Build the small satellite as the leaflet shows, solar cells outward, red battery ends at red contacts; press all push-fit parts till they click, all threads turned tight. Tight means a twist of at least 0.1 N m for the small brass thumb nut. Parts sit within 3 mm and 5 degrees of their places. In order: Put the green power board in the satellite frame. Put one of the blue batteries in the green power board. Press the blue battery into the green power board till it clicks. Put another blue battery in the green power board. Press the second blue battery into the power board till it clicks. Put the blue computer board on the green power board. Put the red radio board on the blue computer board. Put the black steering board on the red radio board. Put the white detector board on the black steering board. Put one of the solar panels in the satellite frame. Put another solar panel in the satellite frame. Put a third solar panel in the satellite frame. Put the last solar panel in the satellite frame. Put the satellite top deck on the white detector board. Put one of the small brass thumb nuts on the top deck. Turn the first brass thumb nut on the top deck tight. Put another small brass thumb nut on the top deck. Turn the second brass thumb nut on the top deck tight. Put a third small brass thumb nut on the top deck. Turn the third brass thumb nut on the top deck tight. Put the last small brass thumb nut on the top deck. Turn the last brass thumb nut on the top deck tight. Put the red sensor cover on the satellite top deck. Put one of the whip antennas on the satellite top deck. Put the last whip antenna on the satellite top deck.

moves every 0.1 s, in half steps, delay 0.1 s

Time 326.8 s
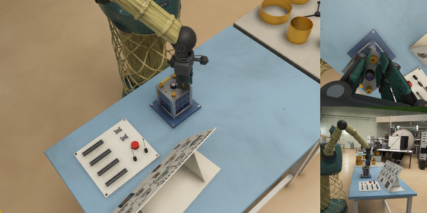C555 R505751449499600500491500400021e412623478

R500500500501384498500
R502500501500384500500e451560452
R502500501500386500500
R500500500502388501500
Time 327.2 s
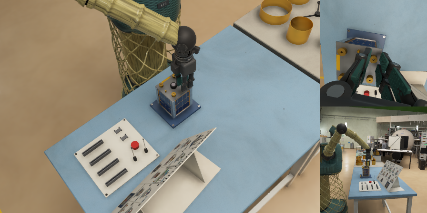C555 R505751449500600500562500422021e403633470

R499500502500388500500e468552466
R501500503500390500500
R500502500501394498500
R502510501501428498500e486538478
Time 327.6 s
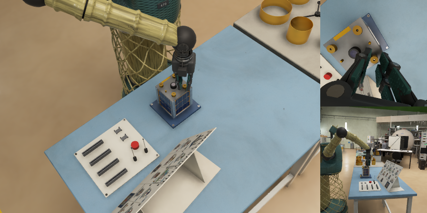C555 R505751449500600500600500503021e395646462

R502522501500470500479
R502518501
R502506501
hold
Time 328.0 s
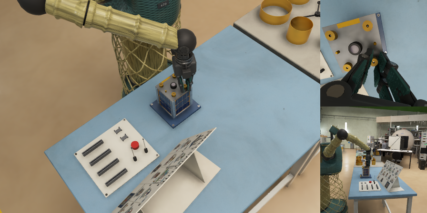C555 R505754449500600501599500516013e395649460

R498502499500504500500
R500502500500538500500
R500502500500580500500e518470517
R500502500500604500500
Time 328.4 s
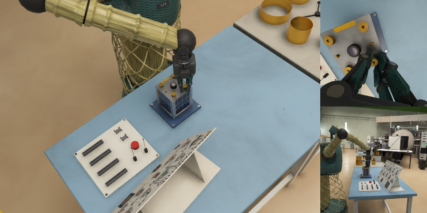C555 R505754449500600501600500497013e396647460

R500502500499610502500e530454528
R500502500501612503500
R500502500501614503500
R500502500499614502500e545444540
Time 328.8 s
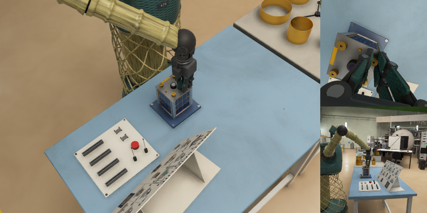C555 R505754449500600501558501418013e403635468

R500502500499614502500
R498502499501614503500
R500502500501614503500e560444551
R500502500499614502500
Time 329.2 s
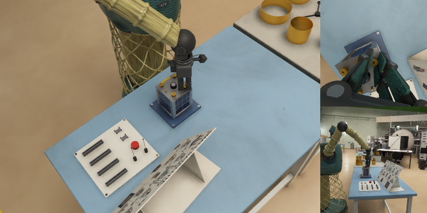C555 R505754449500600501486501401013e411626476

R500502500499614502500
R500502500501614503500e576452559
R500502500499614504500
R500502500499614504500e583462564
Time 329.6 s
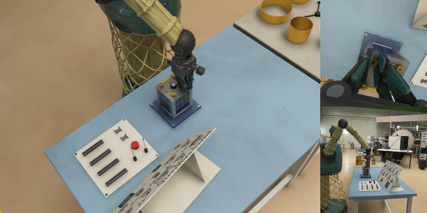C555 R505754449501600501416501445013e425615487

R500502500499616502500
R500502500499614502500
R500502500501614503500
R500502500499614504500e588486563
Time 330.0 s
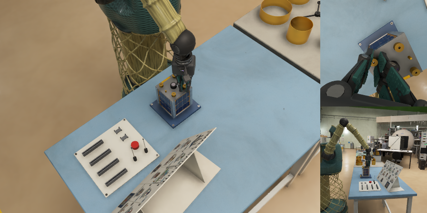C555 R505754449501600501404501528013e441608501

R500502500499614504500
R500502500499594502500
R500502500499564502500
R498502499499540502500
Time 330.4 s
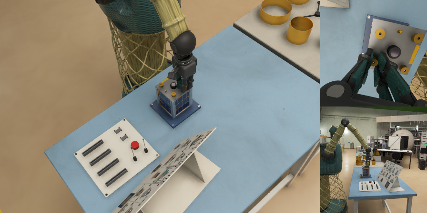C555 R505754449500600501452499588013e460606514

R498502499499526502500
R498502499499516502500
hold
hold
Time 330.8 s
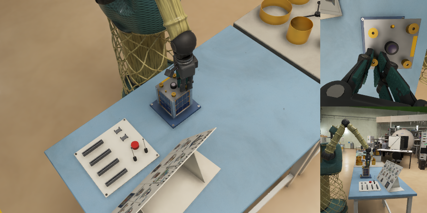C555 R505754449500600501464499593013e463606517

R500502500500500500500
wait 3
R498502499500504500500
R498502499500510500500
R498504499500520500500
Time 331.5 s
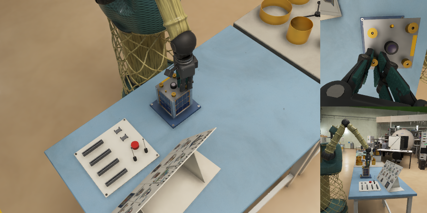C555 R505754449500600501466499594013e464606517

R498502499499528502500
R500502500499528502500
R500502500499522502500
R498502499500512500500
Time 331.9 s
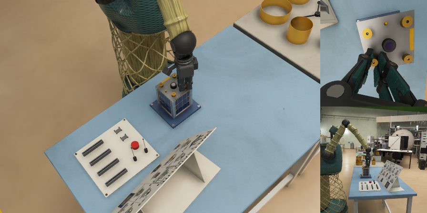C555 R505754449500600500482500598013e468607520

hold
hold
R500500500500500500500
hold
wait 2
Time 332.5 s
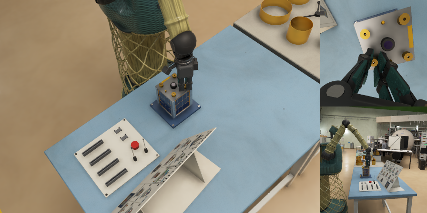C555 R505754449500600500487500599013e469607521

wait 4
R500500500500500500510
R500500500500500500507
hold
hold
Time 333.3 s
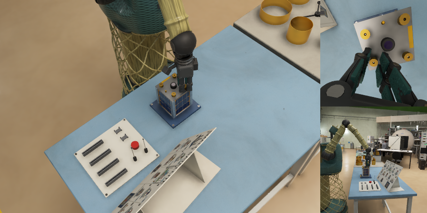C555 R505754449500600500486500599020e469607521

hold
hold
R500478500500502500500
R497452498500500500528
R488424492500488500500
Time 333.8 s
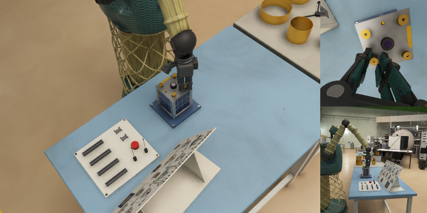C555 R505751448500600500487500599021e468606522

R476414481500472500500
R454446464502448501500
R437492447502428501500e399498431
R429528437500420500500e395512406
